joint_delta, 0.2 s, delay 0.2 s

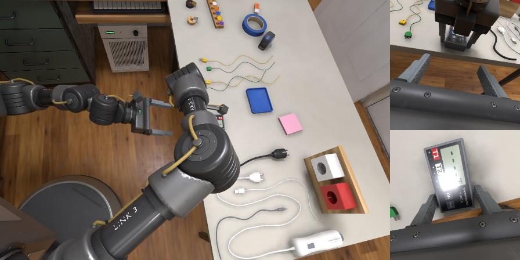R joints 107 23 -128 80 -68 5 21, 639 -321 17, 17 -24 -96, -82 -57 0, 72. L joints 48 -3 -60 90 -25 -44 -126, 568 -219 51, 53 -75 -39, -82 -58 0, 92. Torso joints 587. Camera 294 -357 767, 38 5 -92, 50 -85 16

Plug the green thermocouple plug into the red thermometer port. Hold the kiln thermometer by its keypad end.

R520500509515483509509500 L500501500502500499500500
